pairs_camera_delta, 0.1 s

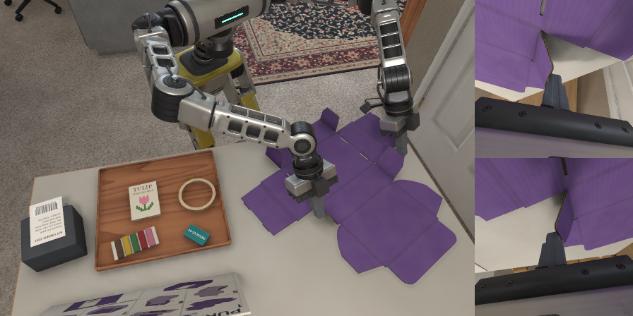R 198 132 844, 29 83 48, 87 -44 23, 0. L 451 -20 952, 29 83 47, 73 -52 45, 0. Base. Camera 822, -2 -60 -80

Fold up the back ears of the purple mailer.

R: position x=+21 y=-16 z=+5 rotation rx=+0.3 ry=-0.1 rz=-0.3 | L: position x=-22 y=+9 z=-13 rotation rx=+0.1 ry=-0.1 rz=+0.1
